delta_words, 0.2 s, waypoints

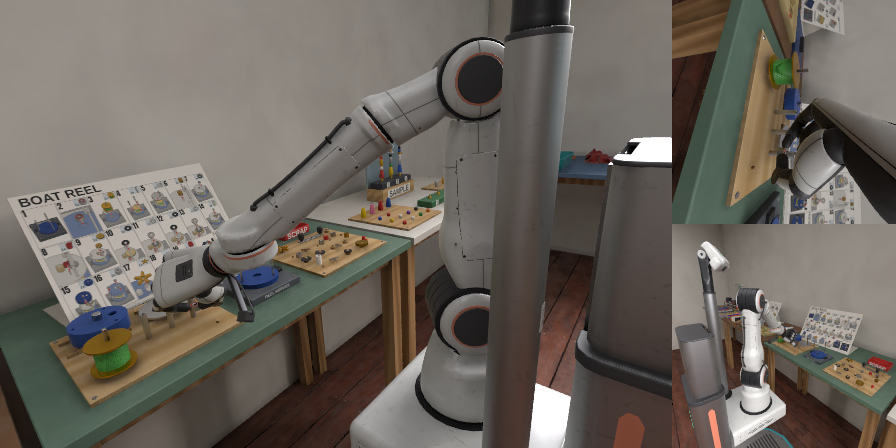R -337 384 699, -19 69 69, -97 -4 -22, 4, tips 25 47 154, 26 83 157, 9 62 90, -14 59 81, -31 59 73. Base. Camera 426, -2 30 95, 100 8 0

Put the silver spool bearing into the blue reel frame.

R right 18 up 82 away 32 cw 8 close 3t501505498i501494497m500502499r500500500l500500499 B500500500
